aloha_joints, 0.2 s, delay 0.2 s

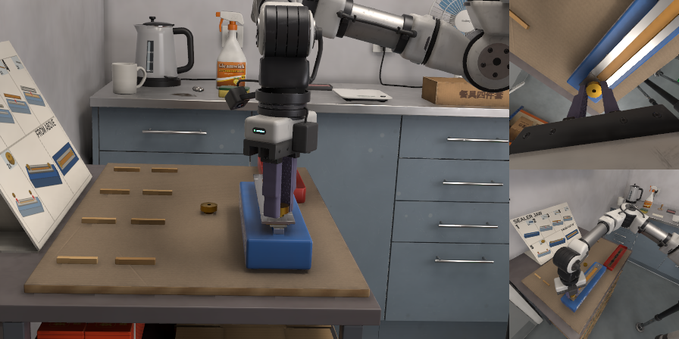R joints -7 104 -94 102 -77 83 123, 510 429 92, -1 0 -100, -28 -96 0, 25. Torso joints 649. Base. Camera 316 1296 349, 25 -94 -23, -96 -26 4
[-0.118, 1.808, -1.649, 1.774, -1.347, 1.445, 2.148, 0.23, 0.649, 0.000, 0.000, 0.000]

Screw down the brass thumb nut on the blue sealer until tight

[-0.124, 1.861, -1.691, 1.772, -1.303, 1.396, 2.858, 0.34, 0.649, 0.000, 0.000, 0.000]
